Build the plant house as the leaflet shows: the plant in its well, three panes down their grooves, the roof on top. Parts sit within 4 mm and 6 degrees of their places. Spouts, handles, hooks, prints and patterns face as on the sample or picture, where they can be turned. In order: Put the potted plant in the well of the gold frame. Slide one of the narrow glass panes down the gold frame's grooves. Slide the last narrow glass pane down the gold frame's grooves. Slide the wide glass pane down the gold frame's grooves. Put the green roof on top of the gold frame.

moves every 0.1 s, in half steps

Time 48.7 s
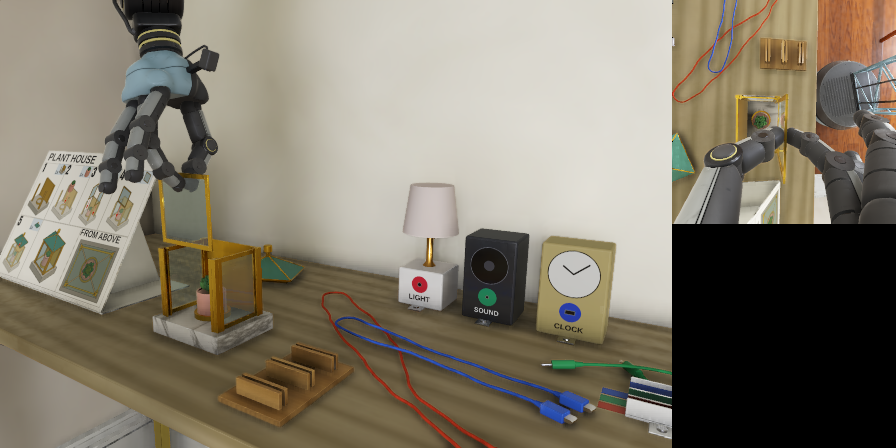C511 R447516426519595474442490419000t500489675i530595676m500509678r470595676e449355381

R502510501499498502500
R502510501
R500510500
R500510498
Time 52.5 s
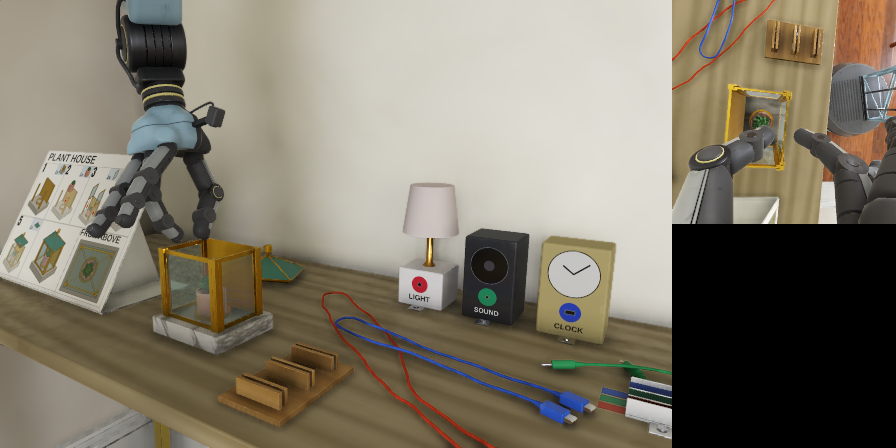C511 R447532428522595476450490414028t500474676i530623658m500525678r470622660e449367388

R505414528501468498500i500502499r500504496
R507424531501466498500r500502498e482444477
R506434534501464498500
R506446535501464498500r500503497
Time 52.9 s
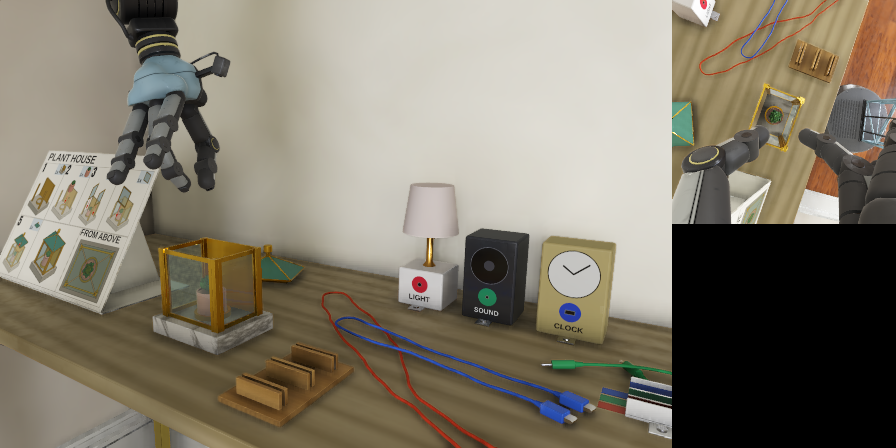C511 R448515435528595484474491404037t500469676i530625657m500529678r470622659e446355382

R509458537501464498500
R510470541501466498500
R508482543503466497500
R509494545503466497500
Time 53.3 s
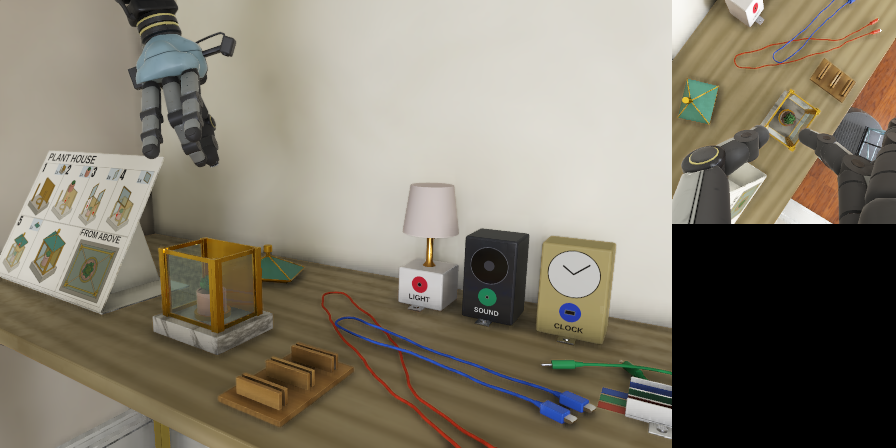C511 R450508444533594493500493400037t500469676i530625657m500529678r470622659e445351380

R511504547504464499500
R512516549504464499500
R512526551501466498500
R513536553503466497500
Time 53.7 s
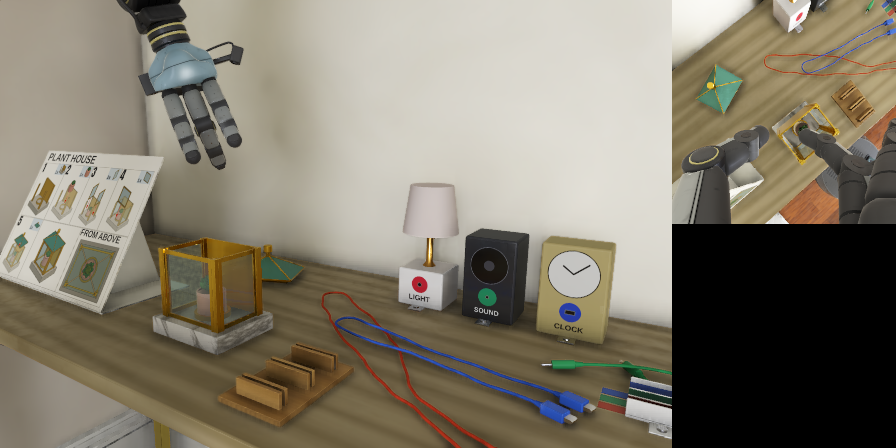C511 R452510453534594502523494403037t500469676i530625657m500529678r470622659e447356383

R513544554504464499500
R513546554504464499500
R515548554503466497500
R513548554503466497500
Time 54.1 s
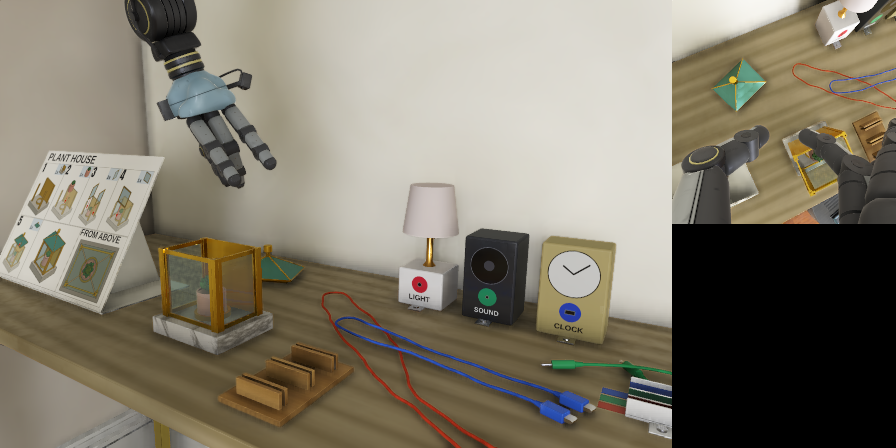C511 R456520467533593514551494414037t500469676i530625657m500529678r470622659e449366387

R513548556506464499500
R515548556506464499500
R515548554504464499500
R513548554504464499500
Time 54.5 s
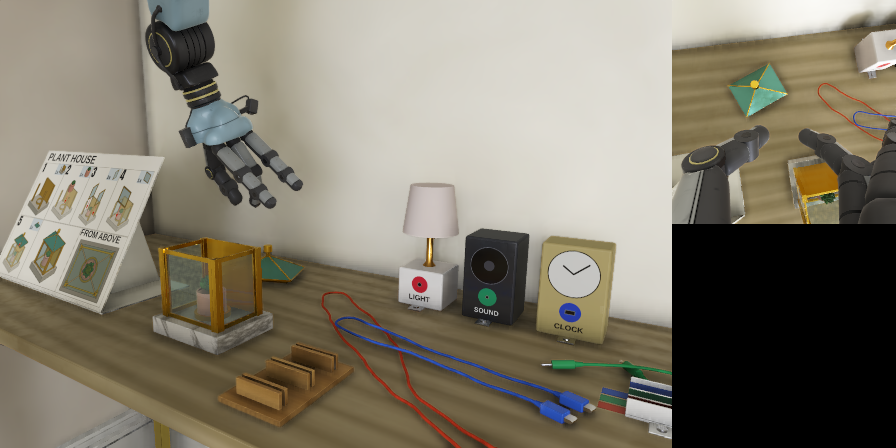C511 R459531480529593524572495431037t500469676i530625657m500529678r470622659e453378391

R515548556506466499500
R515548556506466499500
R515548556504464499500
R515548556504464499500
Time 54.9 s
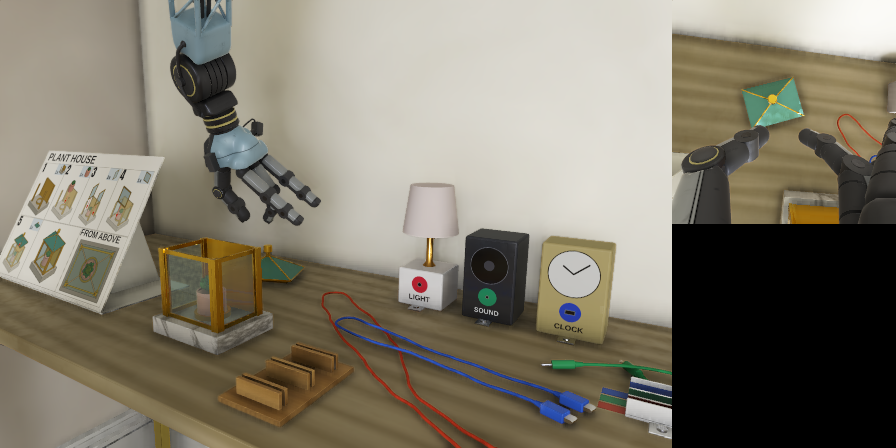C511 R461541492523592532588495452037t500469676i530625657m500529678r470622659e458393392

R517546554506466499500
R514542550506470499500
R512536542504474499500
R507526531504480499500
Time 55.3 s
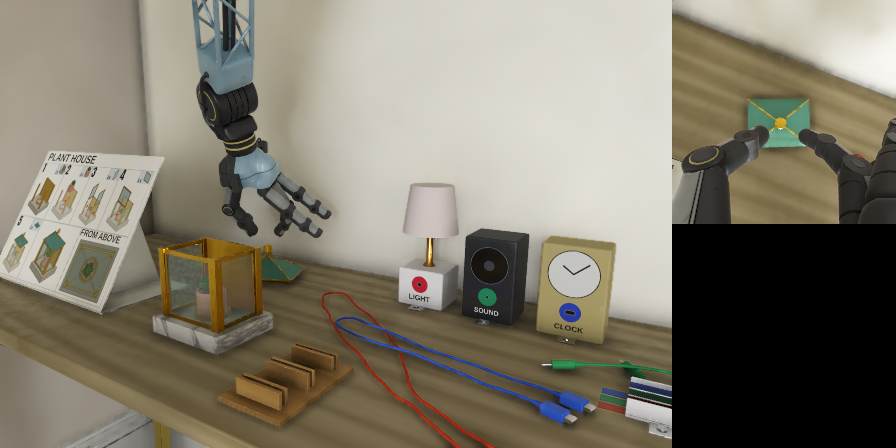C511 R464550503515591538596495474037t500469676i530625657m500529678r470622659e463409391

R505516519502488500500
R502506510502496500500
hold
hold
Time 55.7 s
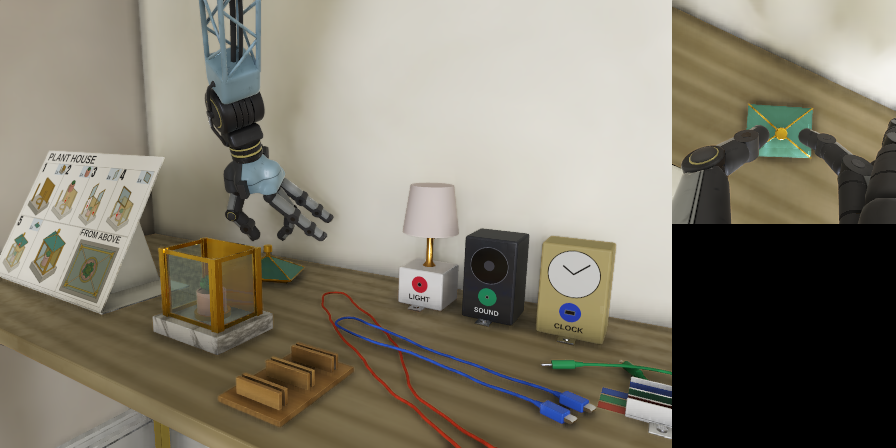C511 R465552506514591540598494479037t500469676i530625657m500529678r470622659e464414391

hold
R498510500
R498520500t500501500m500499500r500502498
R498528500t500504500m500496500
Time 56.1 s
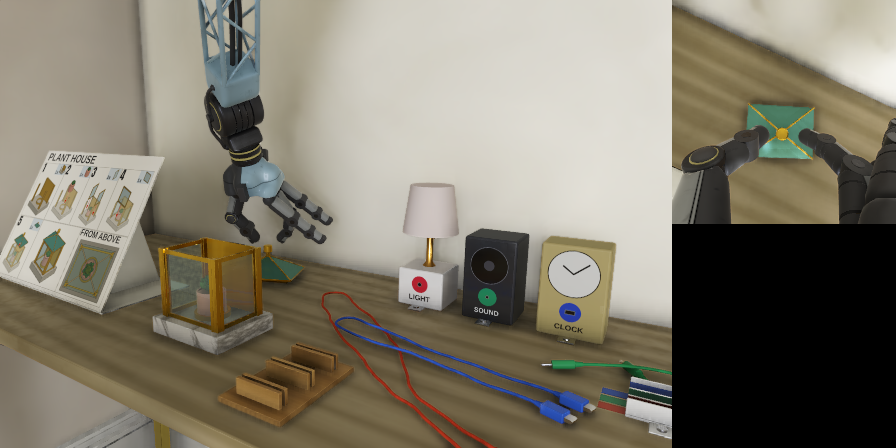C511 R465554506514591540598494479037t500469676i530625657m500529678r470622659e463415392

R500528500
R498526499t500501500m500498500
R500518500502500500500t500504499i500498501m500493498r500501499
R500512500t500499500i500500499m500500501r500503497
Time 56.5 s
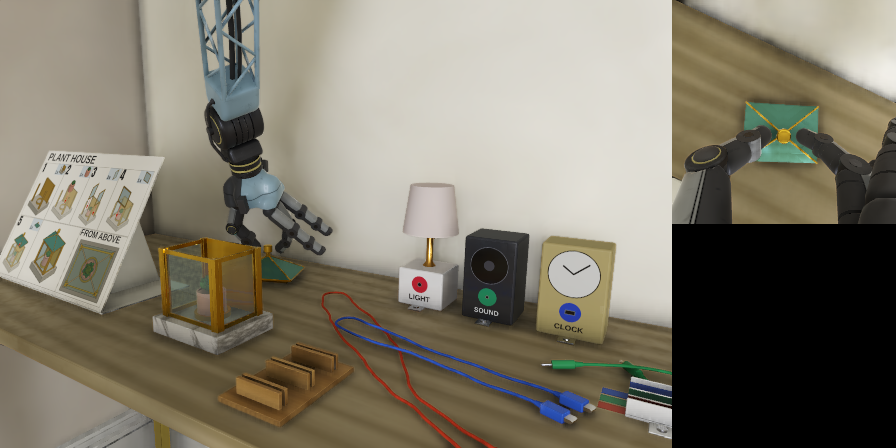C511 R465560506514590540598495479030t500472675i530624658m500525677r470621660e462420392

Rt500504499i500499500m500494498r500502498
Rt500500501i500502498m500501501r500504496
Rt500501500i500501500m500498499
Rt500504499i500498502m500493498r500502498
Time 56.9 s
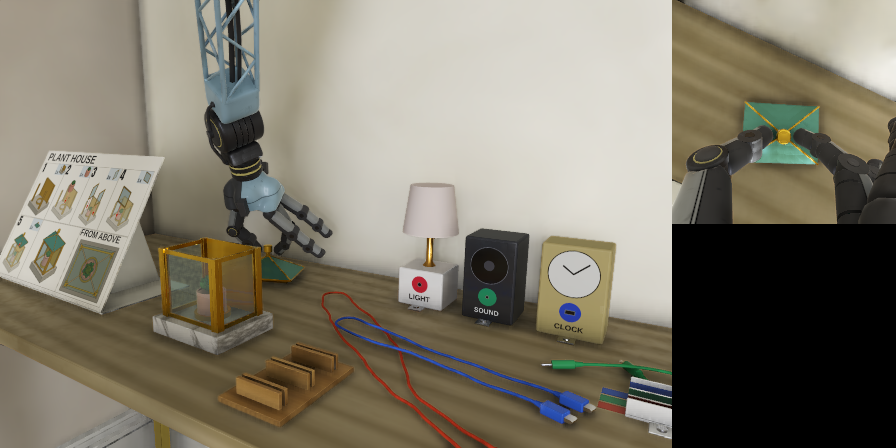C511 R465560506514590541598495479026t500473675i530624657m500522677r470620661e462420392

Rt500502501i500501500m500499501r500505496
Rt500503501m500498502
Rt500503501i500502498m500499502
Rt500505500m500496500
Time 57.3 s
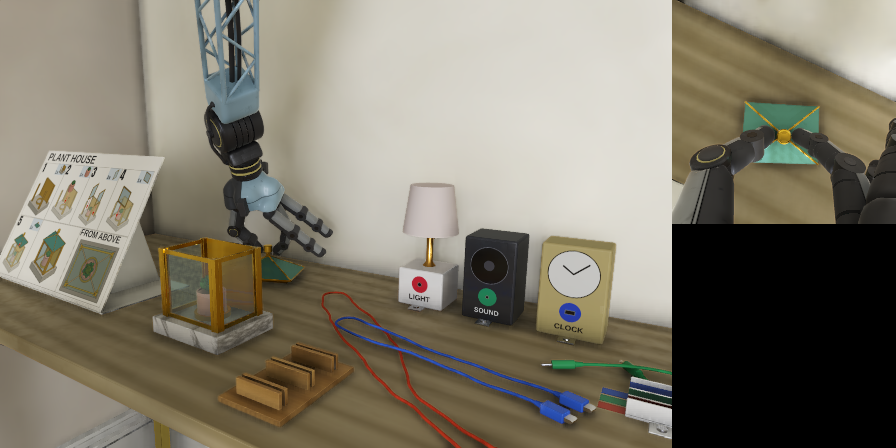C511 R465560506514590541598495479020t500476676i530625657m500520678r470622659e462420392

Rt500505500m500494500
Rt500505500m500495500
Rt500502499i500500501m500496498
Rt500506497i500495504m500490495r500499501
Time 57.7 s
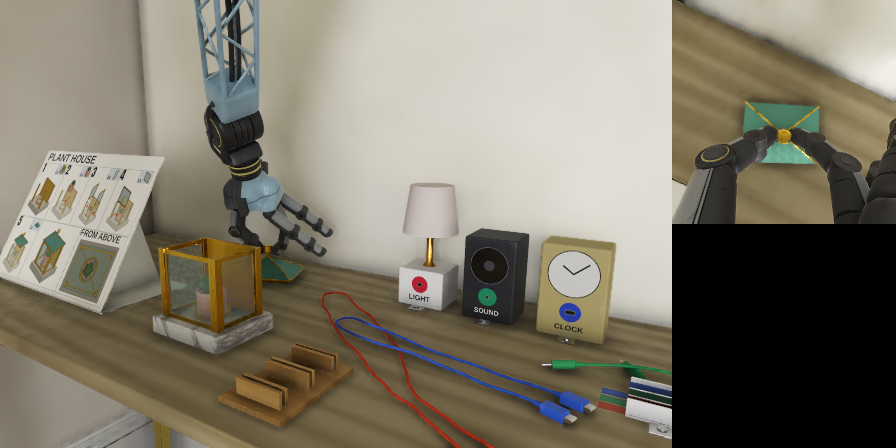C511 R465560506514590541598495479015t500479676i530625656m500517678r470623659e462420392

Rt500510495i500493506m500483492r500495505
Rt500511496i500490509m500483493r500491507
Rt500511496i500493506r500491507
Ri500495504r500492506
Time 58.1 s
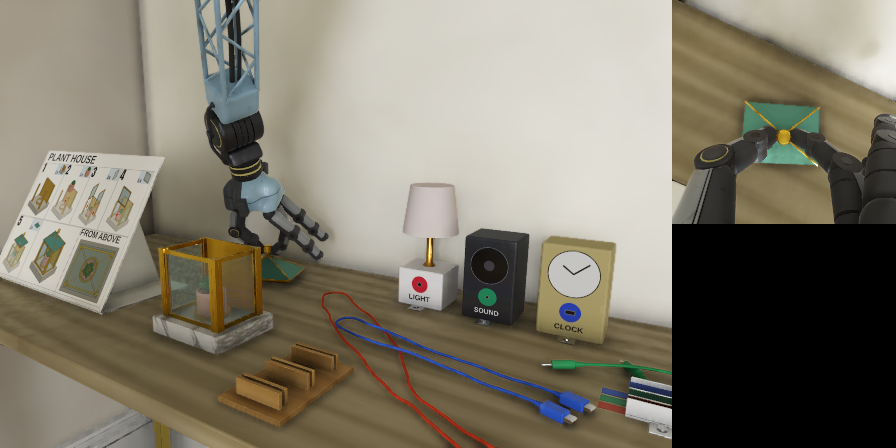C511 R465561506514590541598495479013t500480675i530614666m500516677r470614666e462421392

Ri500495504r500492505
Rr500492505
Ri500497502r500493504
Rr500492504
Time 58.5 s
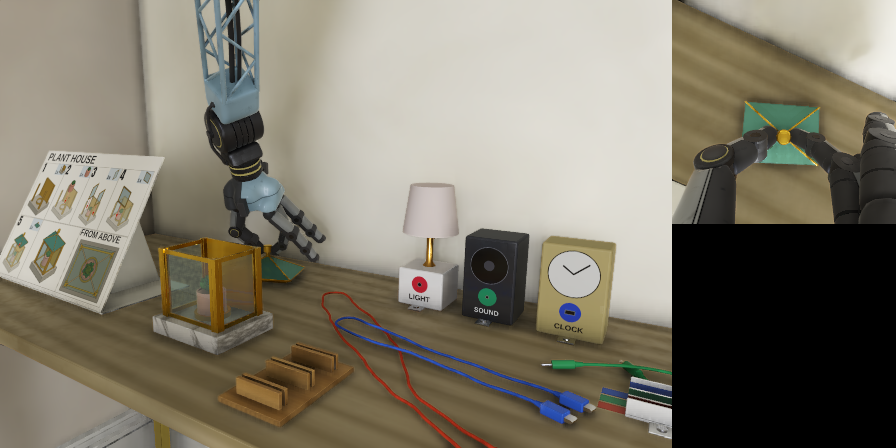C511 R465561506514590541598495479013t500480675i530607671m500516677r470605671e462421392

hold
Rr500494503
R500496500r500494503
hold
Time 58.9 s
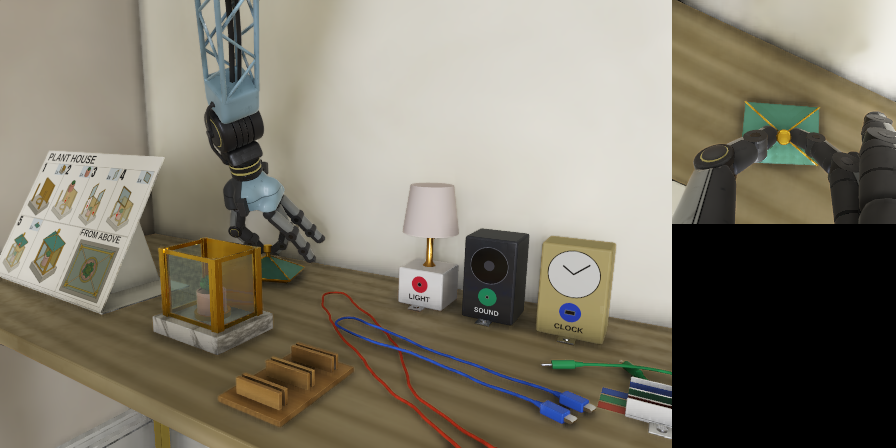C511 R465560506514590541598495479013t500480675i530606672m500516677r470597675e462420392

hold
hold
R500482498
R499462496
